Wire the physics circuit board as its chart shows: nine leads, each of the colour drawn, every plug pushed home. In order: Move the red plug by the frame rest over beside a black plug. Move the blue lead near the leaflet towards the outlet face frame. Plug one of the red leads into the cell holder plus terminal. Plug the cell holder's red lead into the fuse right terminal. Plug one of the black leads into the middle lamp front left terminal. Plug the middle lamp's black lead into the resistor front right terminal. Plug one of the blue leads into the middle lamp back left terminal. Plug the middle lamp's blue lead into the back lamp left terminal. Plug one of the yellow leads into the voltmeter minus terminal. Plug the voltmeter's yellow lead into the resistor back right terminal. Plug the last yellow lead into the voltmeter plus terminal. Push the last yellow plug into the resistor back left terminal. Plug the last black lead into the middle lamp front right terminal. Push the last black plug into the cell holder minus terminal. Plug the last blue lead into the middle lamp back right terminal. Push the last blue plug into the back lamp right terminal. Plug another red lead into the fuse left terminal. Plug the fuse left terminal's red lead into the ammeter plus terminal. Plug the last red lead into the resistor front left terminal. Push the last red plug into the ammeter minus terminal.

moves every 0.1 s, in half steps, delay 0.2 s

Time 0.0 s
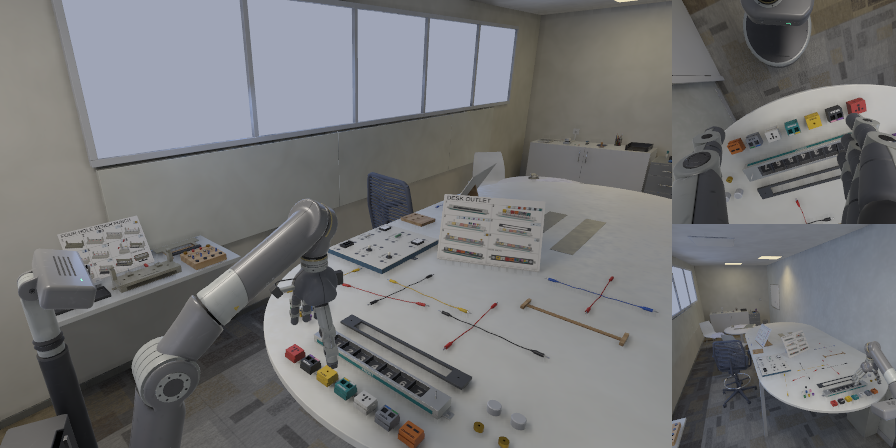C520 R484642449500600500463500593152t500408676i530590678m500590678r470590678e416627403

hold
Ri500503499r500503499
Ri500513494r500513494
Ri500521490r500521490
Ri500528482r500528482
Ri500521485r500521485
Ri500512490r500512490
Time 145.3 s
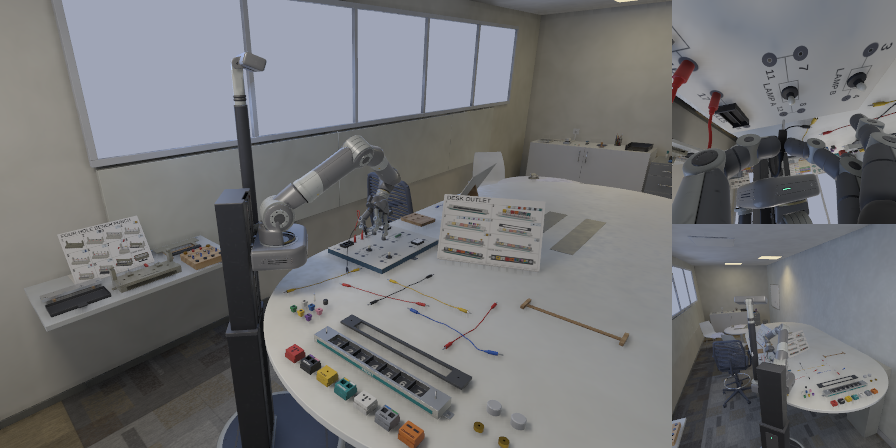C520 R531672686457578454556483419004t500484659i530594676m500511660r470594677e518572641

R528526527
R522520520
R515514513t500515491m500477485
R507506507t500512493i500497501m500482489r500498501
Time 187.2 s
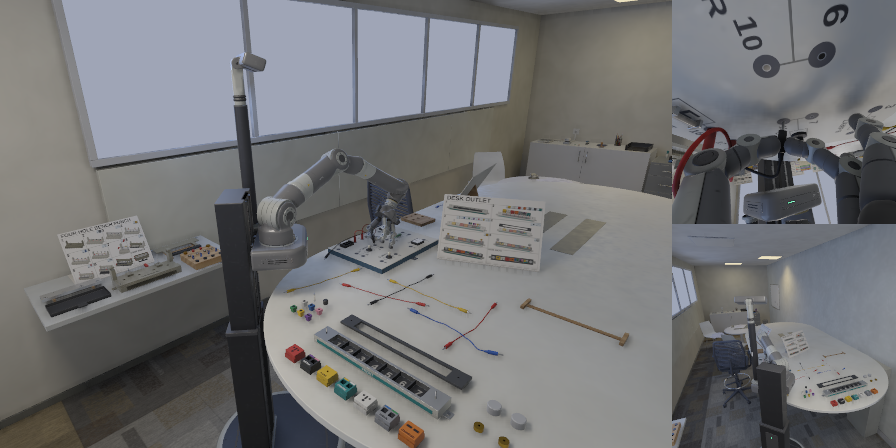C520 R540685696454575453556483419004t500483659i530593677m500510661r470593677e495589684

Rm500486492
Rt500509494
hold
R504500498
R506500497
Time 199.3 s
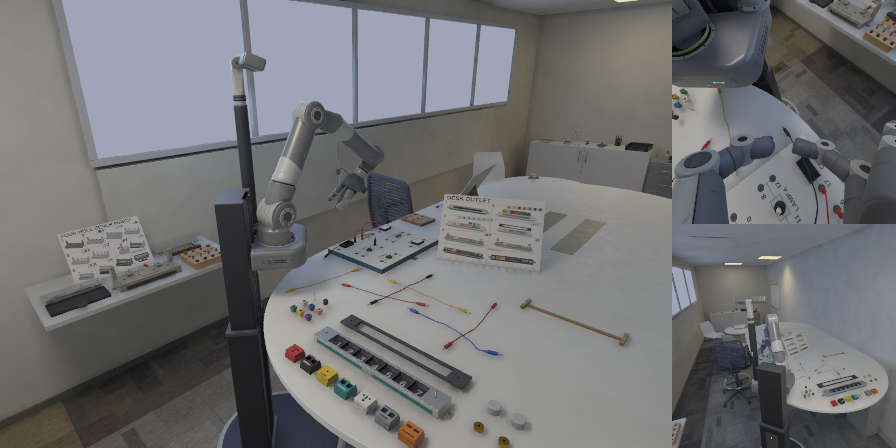C520 R496643683440578481485513598021t500477658i530624657m500521660r470625657e473536643

R502578500523474516500
R502582500523476516500
R502588500521480514500
R500586498513488507500
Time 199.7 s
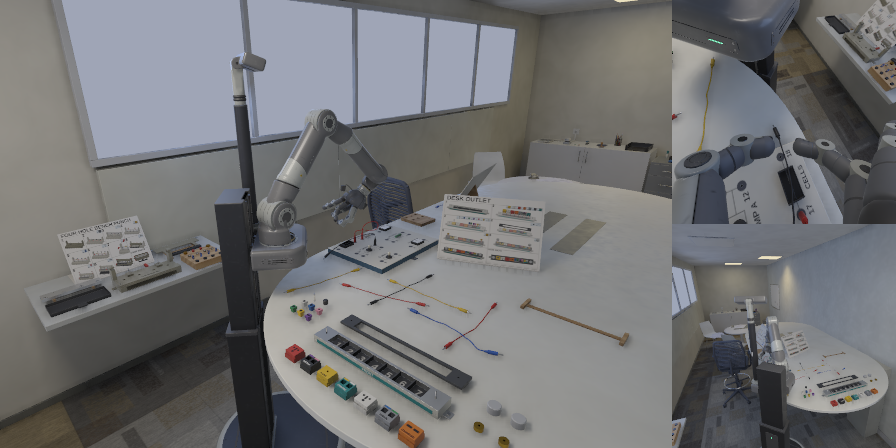C520 R496660683434572480463492592021t500477658i530624657m500521660r470625657e485545650

R500578498506494503500e530542527
R498556500504498500500e516530522
R500532500
R500514498
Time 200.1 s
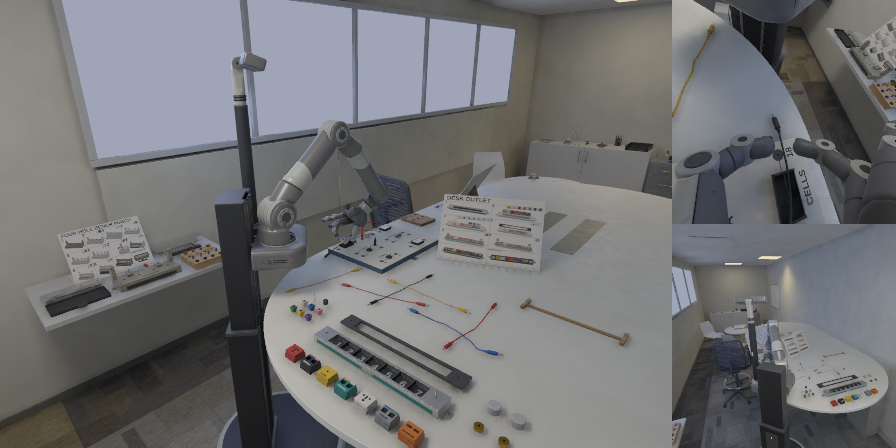C520 R496679683430568479454479586021t500477658i530624657m500521660r470625657e495556657

hold
hold
hold
hold
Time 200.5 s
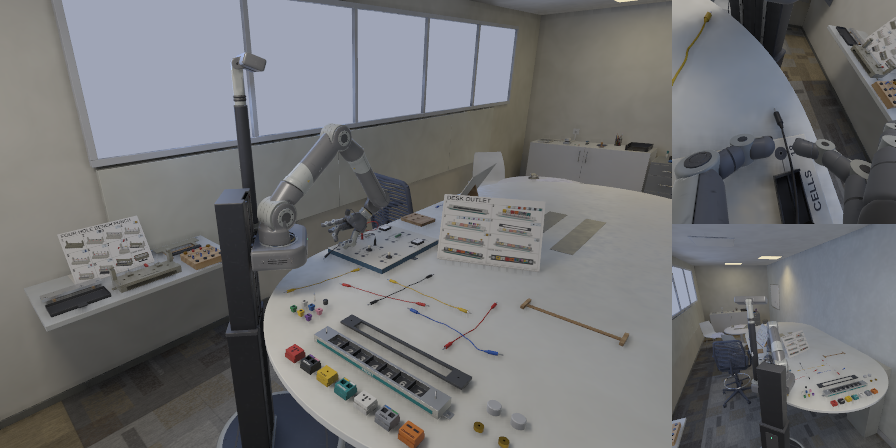C520 R496684683430569480454478586021t500477658i530624657m500521660r470625657e497559658

R492502495501498494500
R483506492503494488500
R477508490503490484500
R477508490504488480500
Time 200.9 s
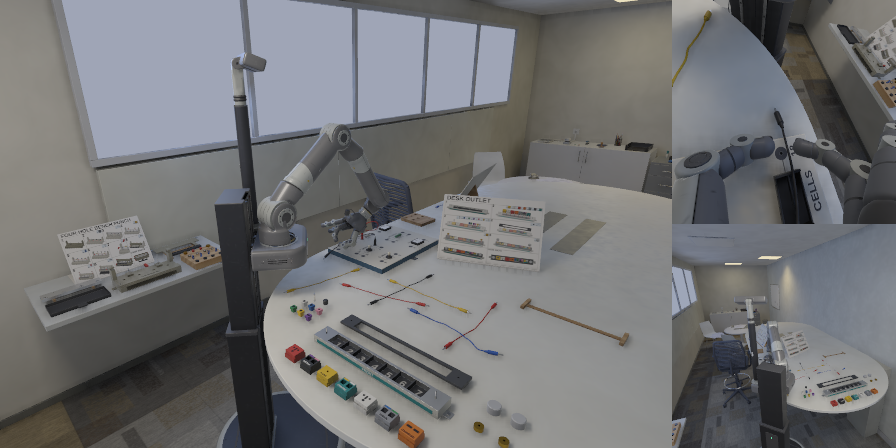C520 R495684683432570480453479586021t500477658i530624657m500521660r470625657e496558658

R477506490504486476500
R477506490504486476500
R477508490504486478500
R479508490504486478500
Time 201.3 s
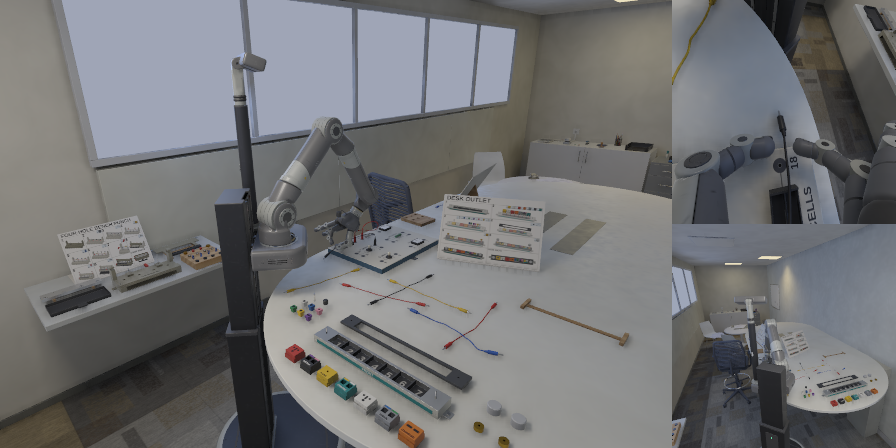C520 R490686681444580476443484580021t500477658i530624657m500521660r470625657e487551657

R477512490502486480500
R475518490501488484500
R483524492501494490500
R492526495500498496500
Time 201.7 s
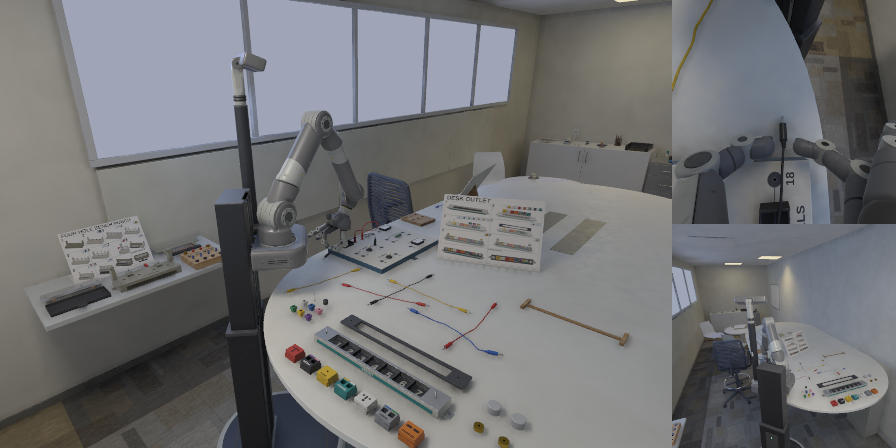C520 R486689678461588473433492573021t500477658i530624657m500521660r470625657e478545656

R498522500
R500514500t500505500m500496500
Rm500495500
Rt500505500m500495500
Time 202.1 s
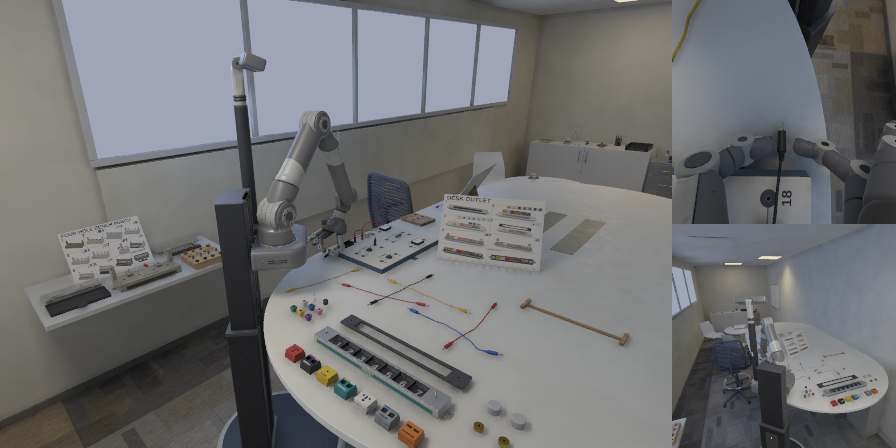C520 R483694677466590472430495571021t500477658i530624657m500521660r470625657e477546659

Rt500504500m500495500
R500500500t500503500m500495500
Rt500503500m500495500
Rt500503500m500495500
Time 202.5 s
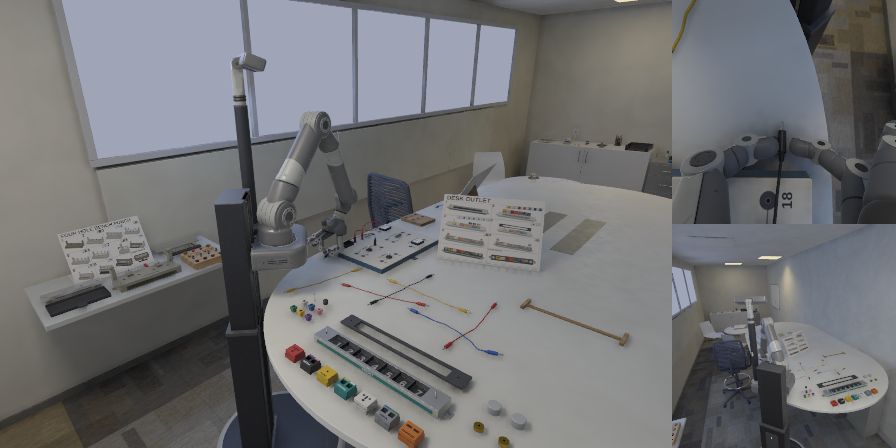C520 R483695677466590472430495571011t500482658i530624657m500516660r470625657e477546659

Rt500504500m500495500
Rt500501498m500496497r500499501
Rt500506495i500497503m500488492r500496504
Rt500509493i500492506m500483488r500493506
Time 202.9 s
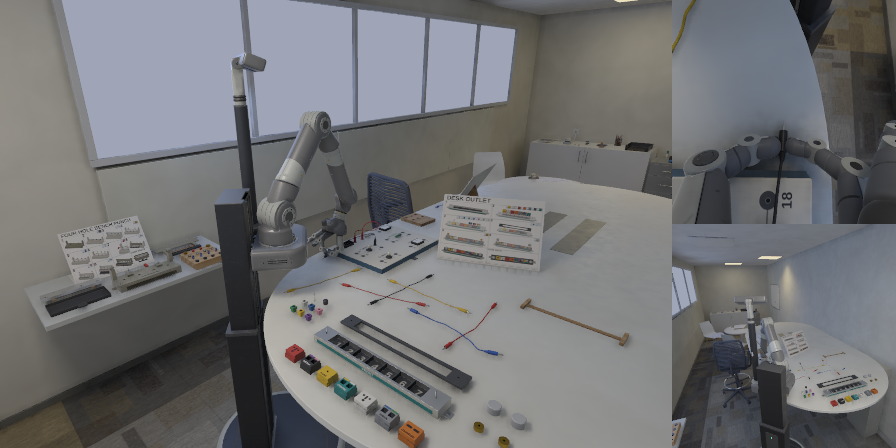C520 R483695677466590472430495571004t500484658i530624657m500512661r470625657e477546659

Rt500507496i500491508m500489493r500491507
Ri500492506r500489508
R500498500i500492506r500493505
R500492500i500492506r500497502
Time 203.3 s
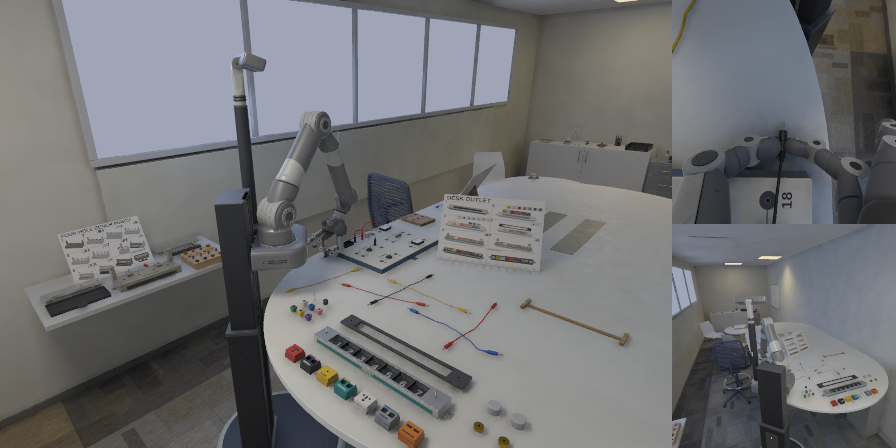C520 R483695677466590472430495571004t500484658i530618663m500511660r470617664e477546659

R500484500i500492505
R500480498i500492505
R500486498
Ri500494503r500503498
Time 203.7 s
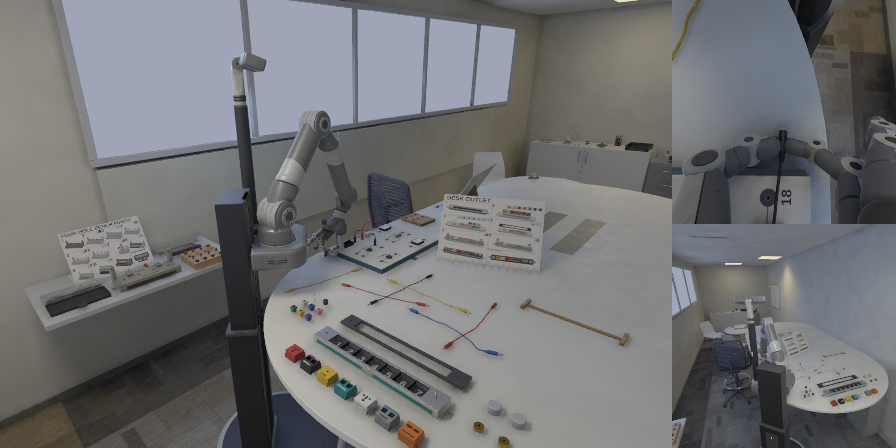C520 R483693677466590472430495571004t500484658i530609669m500511660r470605672e476545658

hold
hold
Ri500496502r500503498
R500500500
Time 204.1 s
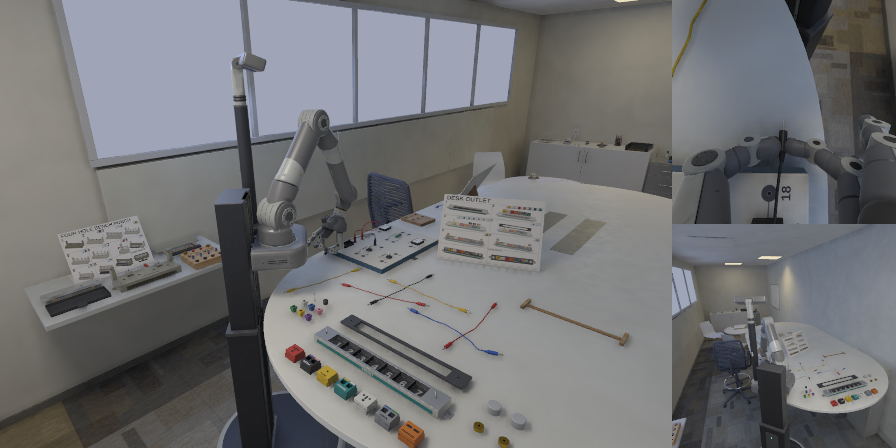C520 R483691677466590473430495571004t500484658i530601674m500511660r470605672e476544657

Ri500496502
hold
R500496500
R500478500e485488493
R500454500i500498500
R502422500504498496500
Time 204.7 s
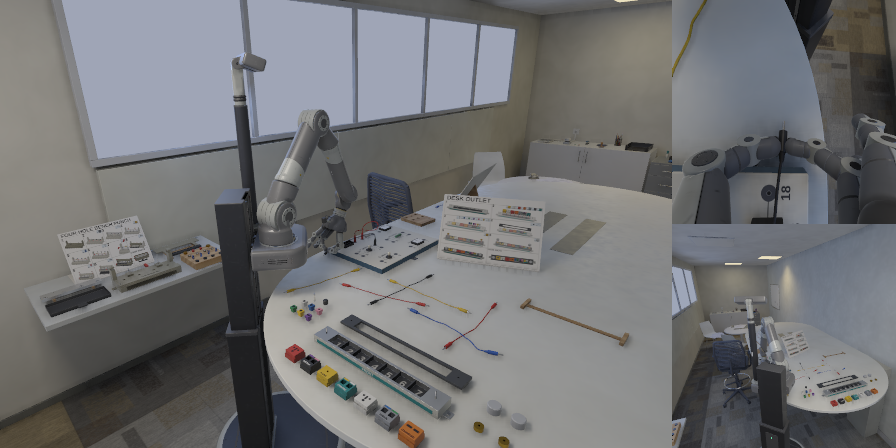C520 R483691677466590472430495571004t500484658i530597676m500511660r470605672e475544657

R508396501507498495500t500508496i500499500m500487493
R522392504509492493500t500509495m500485491
R539402512513486491500t500511494m500483489
R559420519513482491500t500512493m500480487
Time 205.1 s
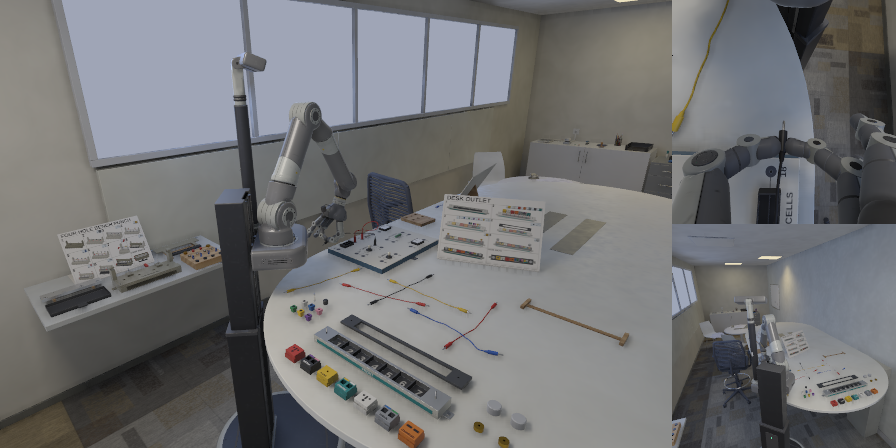C520 R484675678468592475429495571004t500484658i530594676m500511660r470605672e467535646

R572436522515480491500t500514492m500478486
R582450525517484489500t500515491m500476484
R588454530519492488500
R577456537519508488500
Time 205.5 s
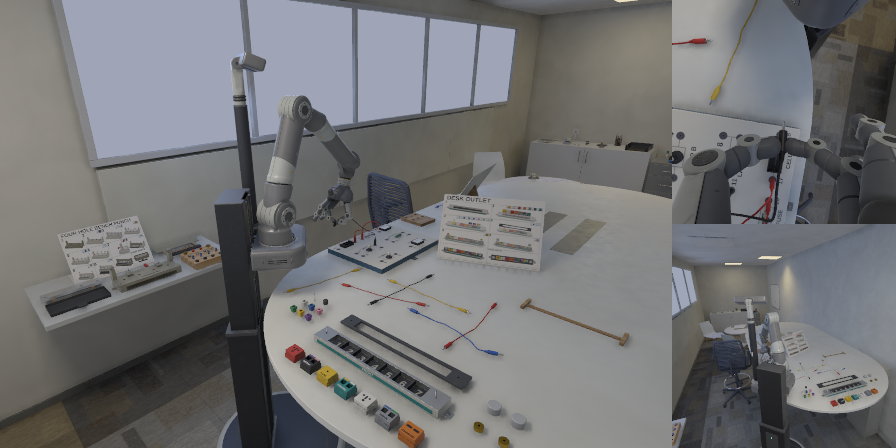C520 R496656681478596483420493560004t500484658i530595676m500511660r470605672e460530634

R559460541517526489500t500513491i500499501m500478485
R532468543515540489500t500515490m500476483
R512476543513546489500
R504480543511548491500
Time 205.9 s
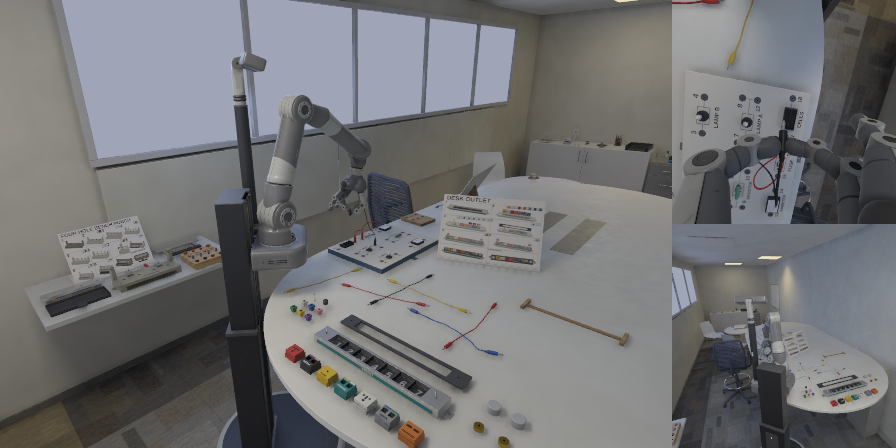C520 R513647690486599497423491564004t500484658i530595676m500511661r470605672e461529632

R504484543509550491500
R510488543507552489500
R514490541507552489500
R517492538505550488500
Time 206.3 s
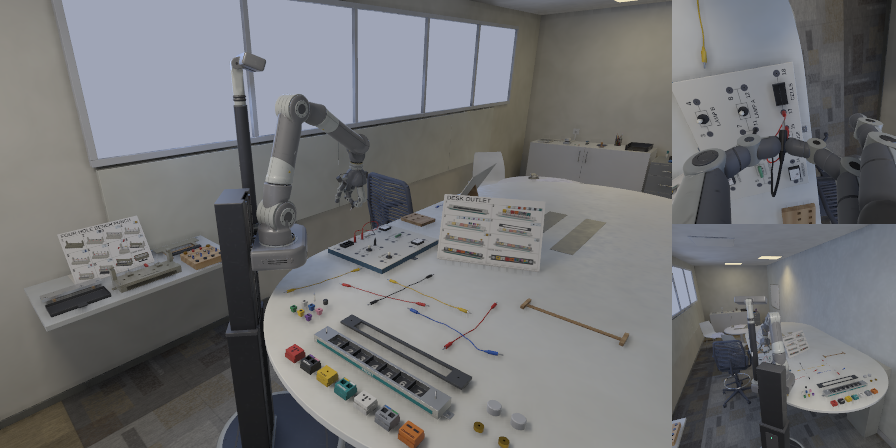C520 R516642700495599508451490587004t500484658i530594677m500511661r470605672e458528631

R521496536505550488500
R525498534503550488500e494504526
R527498533501550488500
R530500529501552486500
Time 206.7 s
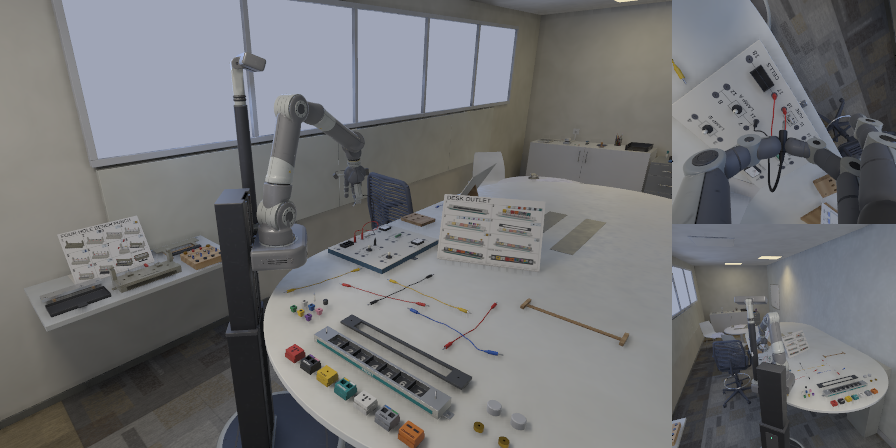C520 R520640709507599512489489599004t500484658i530594677m500511661r470605672e457529633

R536500525499552486500
R536500521499550488500
R539500517497550488500
R539500514495552490500
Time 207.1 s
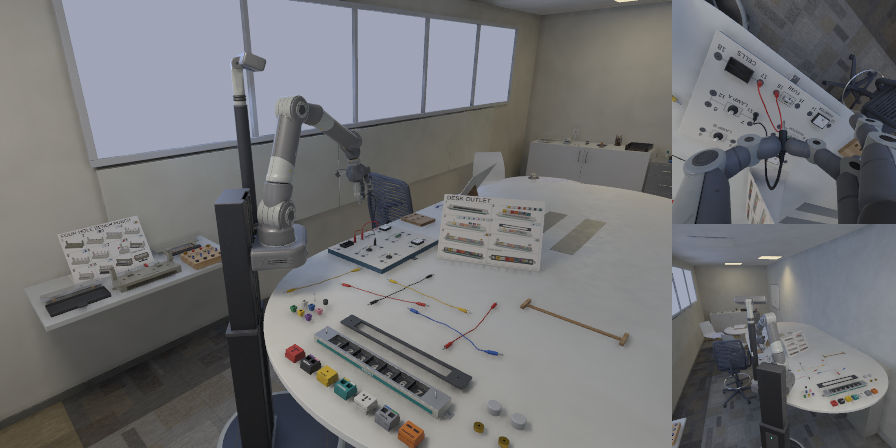C520 R526640714519598507523488597004t500484658i530594677m500511661r470605672e457531641

R539500510495552490500
R542502506495552490500
R542502502495552491500
R540500498493550491500
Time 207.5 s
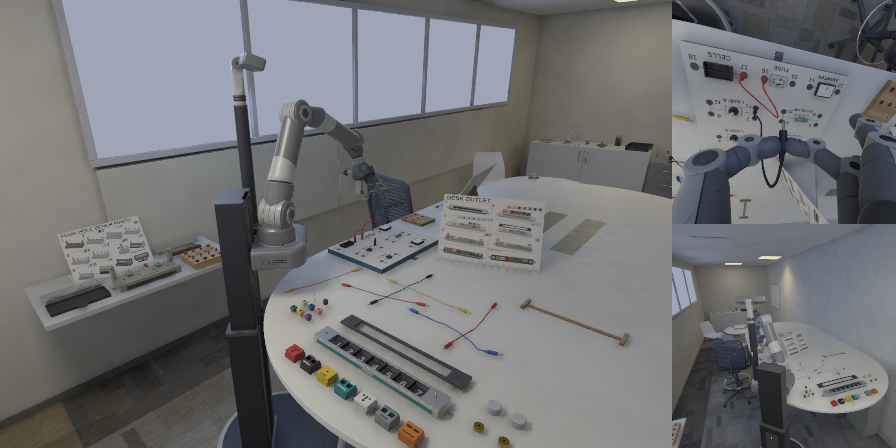C520 R535640718527596495558488580004t500484658i530594677m500511661r470605672e459536652

R539500493493550493500
R537500489492552495500
R537502487492554495500e525552556
R533502485492554497500
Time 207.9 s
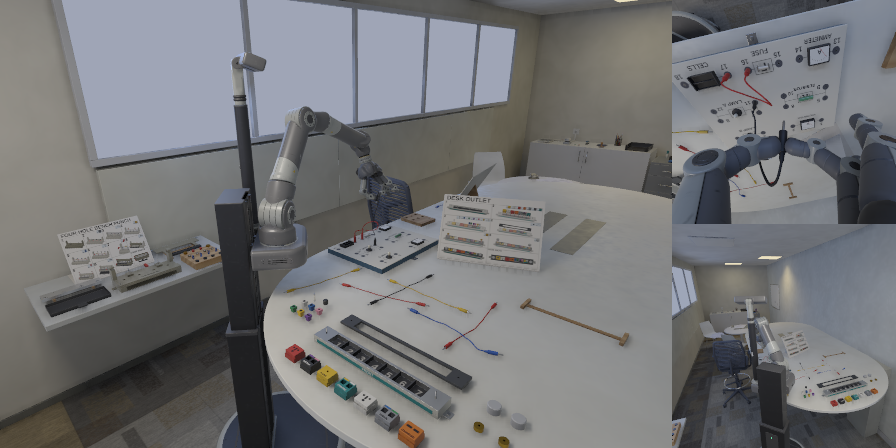C520 R545640717527593477587486547004t500484658i530594677m500511661r470605672e463544664

R529506485492552497500
R528522482490550497500
R521542486488548499500
R517564491486542501500
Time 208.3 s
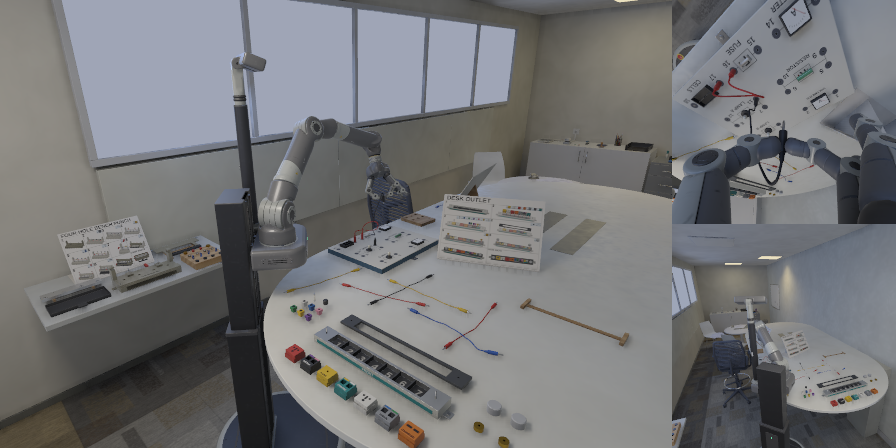C520 R553641714517591462599485508004t500484658i530594677m500511661r470605672e470556675

R510584495486536503500
R504598498486528503500
R502606498486518503500
R500600500490508503500
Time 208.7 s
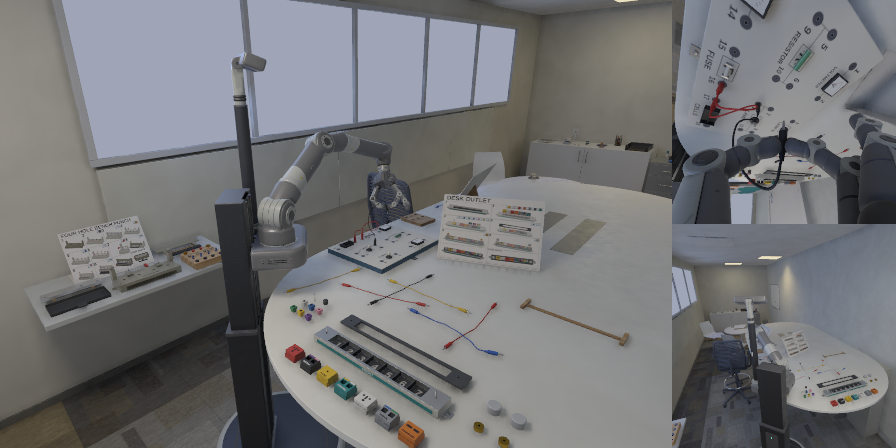C520 R556654712501586450596485476004t500484658i530594677m500511661r470605672e481574685

R500588500496504502500
R500562500
R500536498
R500516500
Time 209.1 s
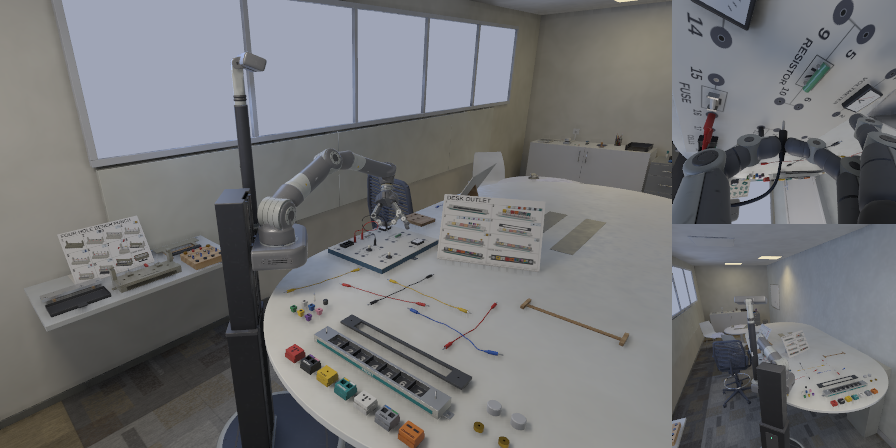C520 R556676712494582443594484469004t500484658i530594677m500511661r470605672e488591690

Rt500512492i500499500m500480486r500502499
Rt500509495i500497501m500485491r500500499
Rt500507496m500488493r500501499
Ri500500499
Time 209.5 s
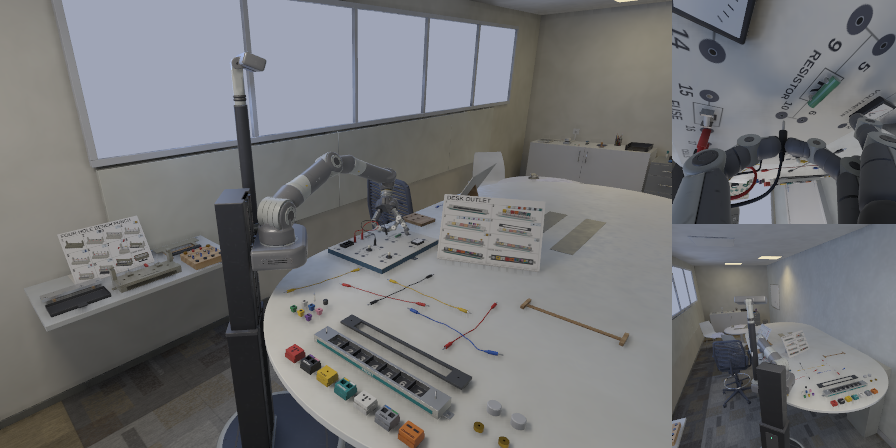C520 R556681712495582443594484469004t500484658i530594677m500511661r470606672e488594690

Ri500502499r500496502
hold
hold
R498508498r500496502
R498516498
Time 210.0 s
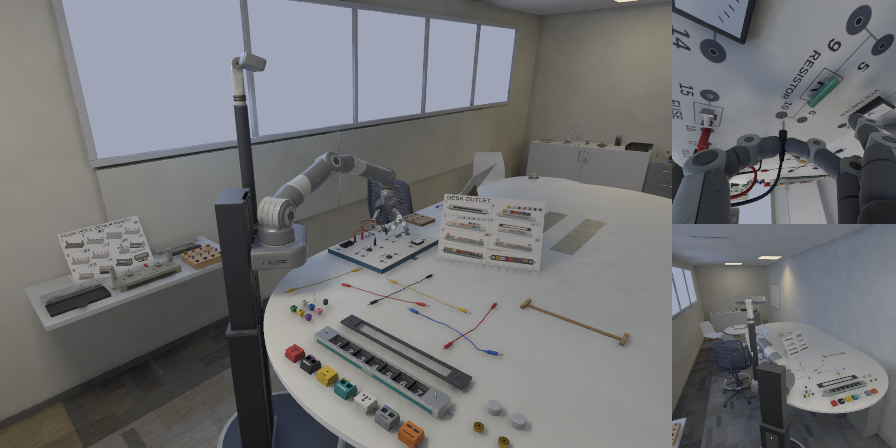C520 R556681712495582443594484469004t500484658i530593677m500511661r470603673e488594690

R498514498
R498508496r500497501
R498506496
R498504496
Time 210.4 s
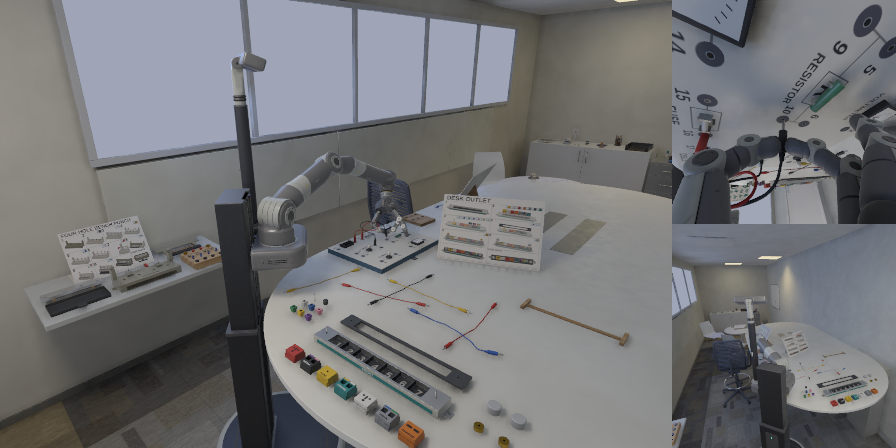C520 R556684711495582443594484469004t500484658i530594676m500511661r470599675e488594691

R500504498r500497501
R500504500
hold
hold
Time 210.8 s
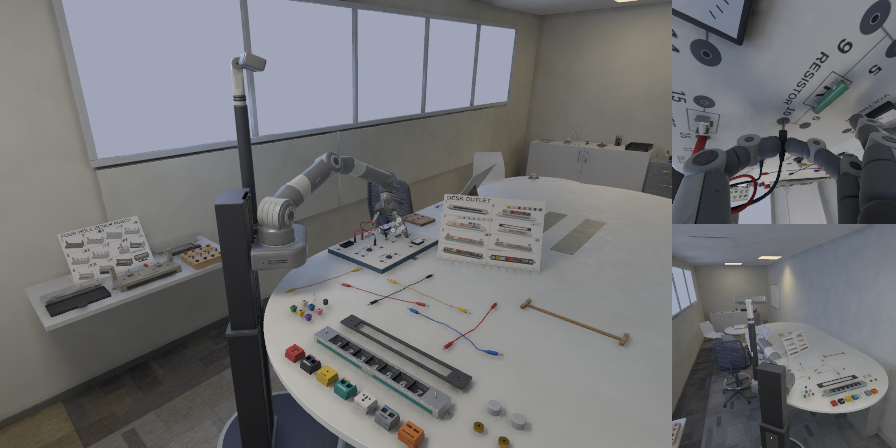C520 R556685711495582443594484469004t500484658i530594676m500511661r470596676e488594691

Rm500487492
Rm500488492
hold
Rm500487492
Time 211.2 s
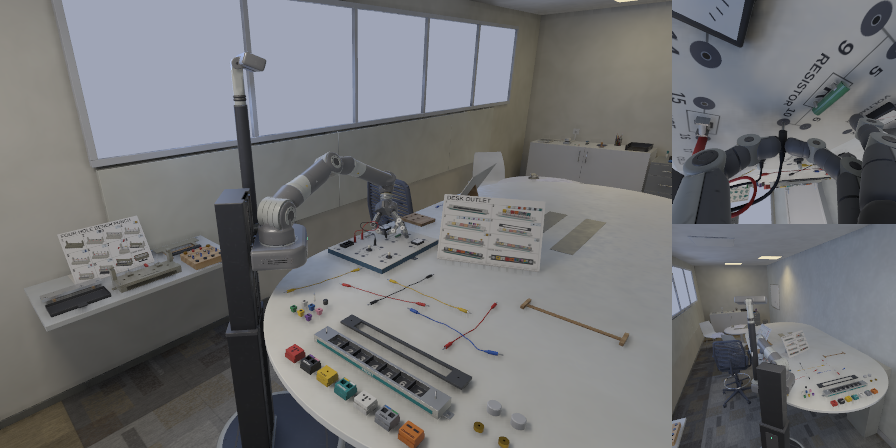C520 R556685711495582443594484469004t500484658i530594676m500511661r470595676e488594691

hold
Rm500488493
Rm500487492
Rm500488493
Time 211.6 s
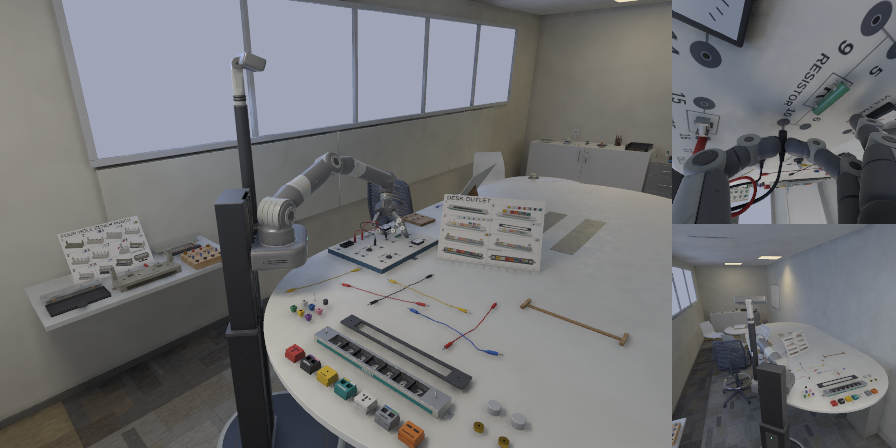C520 R556685711495582443594484469004t500484658i530594676m500511660r470595676e488594691

hold
R502500502
R506502503
R508502503
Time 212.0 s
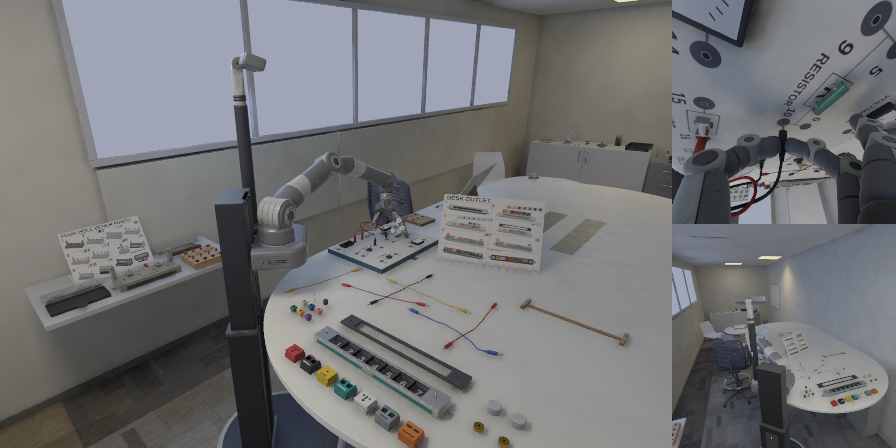C520 R556685711495582443594484469004t500484658i530594676m500511661r470595676e488594691

R510502505m500487492
R506504503
R502506500t500509495i500501500m500485490
R502508498t500511494m500482489
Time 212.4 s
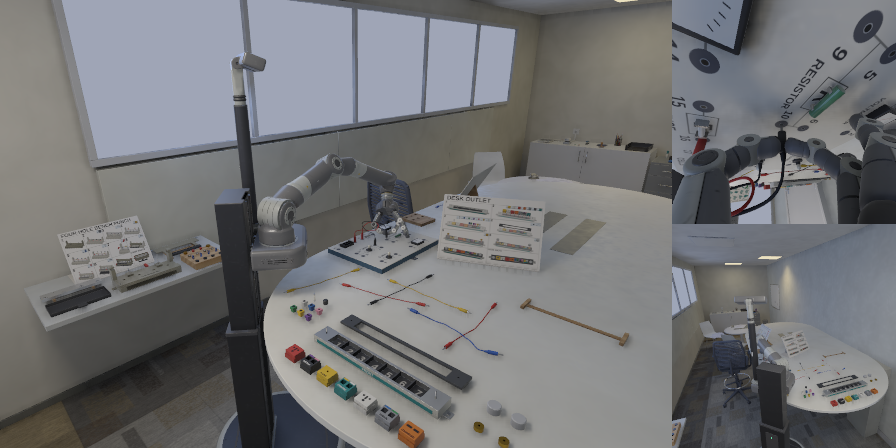C520 R557685712495582443594484468004t500484658i530594676m500511661r470595676e489597691

R502512498t500512493m500480487
R502512498t500514492m500478485
R502510500t500515491m500476483
hold
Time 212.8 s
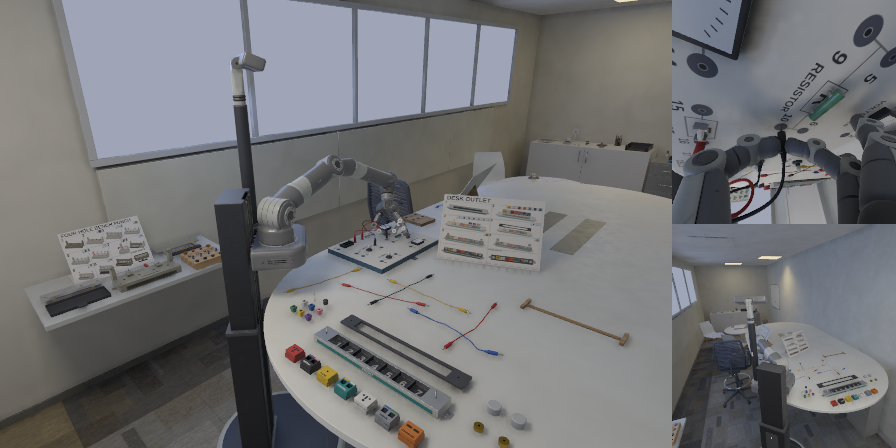C520 R557686712495582443594484468004t500484658i530595676m500511661r470595676e490598691

hold
hold
hold
hold
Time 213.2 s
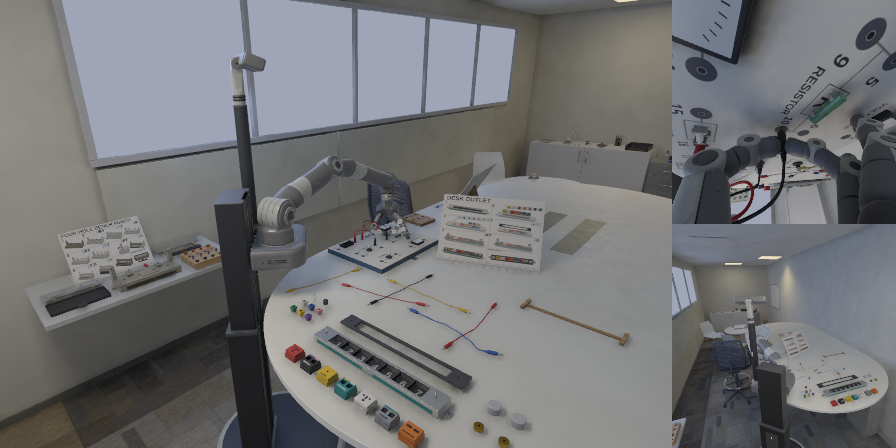C520 R557687712495582443594484468004t500484658i530595676m500511660r470595676e490598691

hold
hold
R500504498t500511494m500482489
R502502496502498498500t500503498m500494497
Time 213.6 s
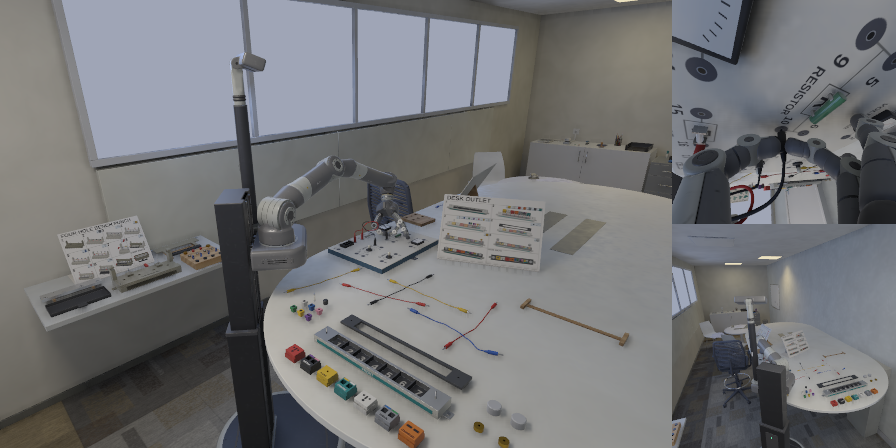C520 R557687712495582443594484468004t500484658i530595676m500511660r470595676e490598691

R502496496516498495500t500499500m500501500
R502488496531498493500t500497500m500502500
R501482494541498490500t500496500m500504500
R499480494545498488500t500495500i500502499m500506500r500502499
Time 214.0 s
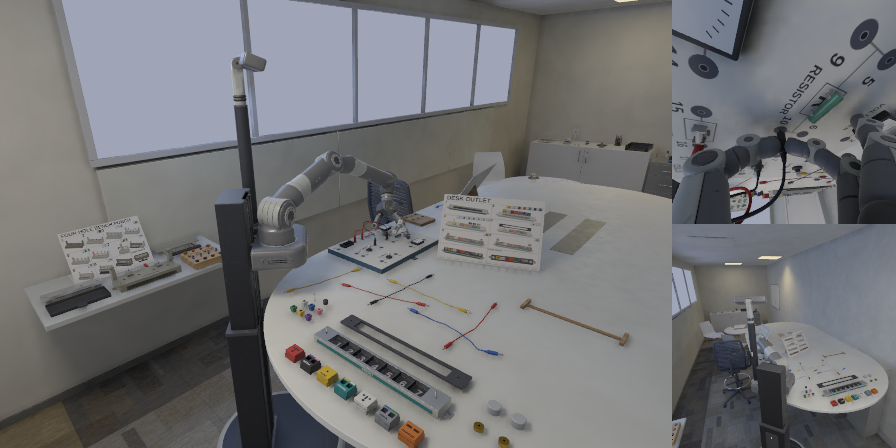C520 R558687712497587450594485468005t500483658i530595676m500511661r470595676e488593690

R497484492549498488500t500495500i500515492m500507500r500515492
R497492490551498488500t500497500i500522487m500505500r500517491e482398430
R499496490541500492500t500507499i500527482m500494499r500527482
R501498494520500496500m500494499
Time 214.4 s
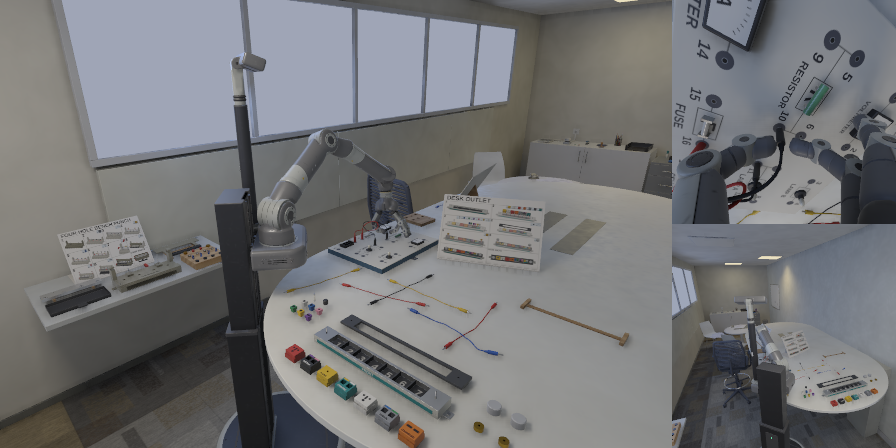C520 R558684711505598483593489465016t500478658i530602673m500518661r470602673e483568679

Rt500507500
Rt500499500m500495500
Rt500498500m500495500
hold
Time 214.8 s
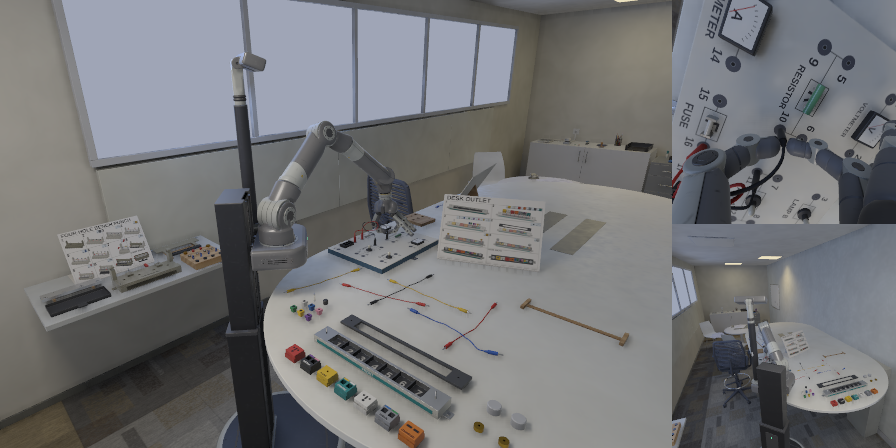C520 R557684711508600497593491464006t500483658i530624657m500513660r470624658e482558671

R500500498t500504498i500499501m500496498r500499501
Rt500509496i500495504m500491494r500493506
Rt500512494i500492506m500487491
Rt500512494i500492506m500486491r500492506
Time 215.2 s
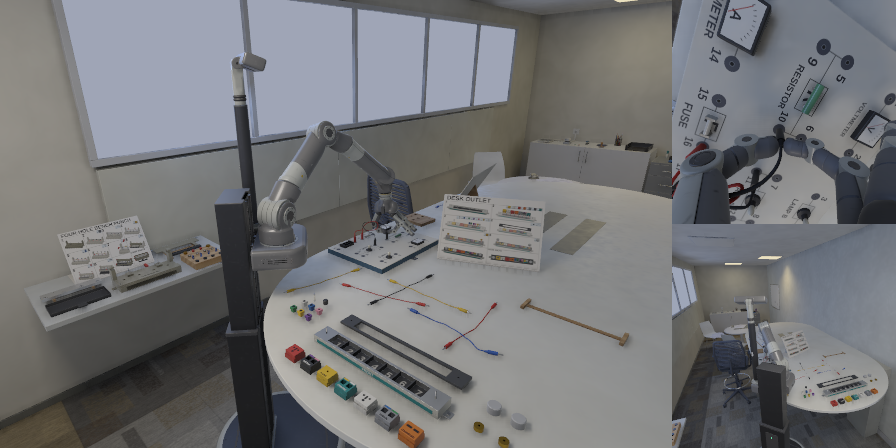C520 R557684710508600497593491464005t500482658i530624657m500509660r470624657e482558671

Ri500492506r500492506
R500502498i500492506m500485491r500492506
R500504498t500512494i500492505r500492505
R502508500i500492505r500492505
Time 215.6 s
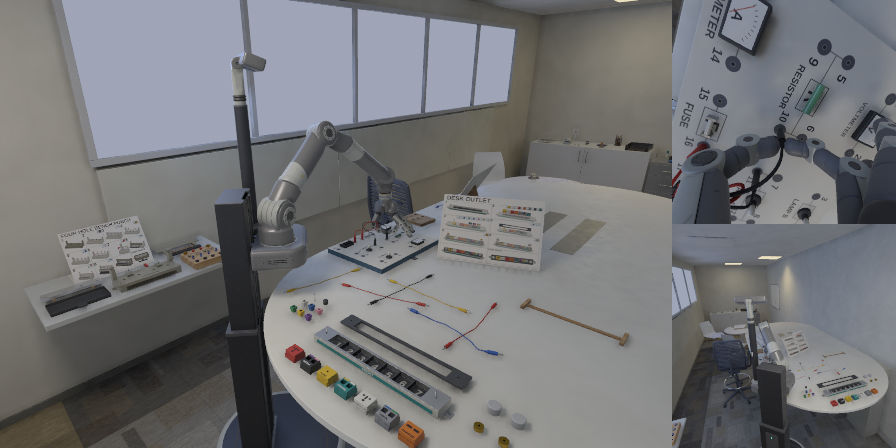C520 R557684710508600497593492464004t500483659i530615665m500510660r470614665e482558671

R502512500i500492505r500492505
R500516498i500492505r500492505
R500520498i500492505r500492505
R500522498i500492504r500493503
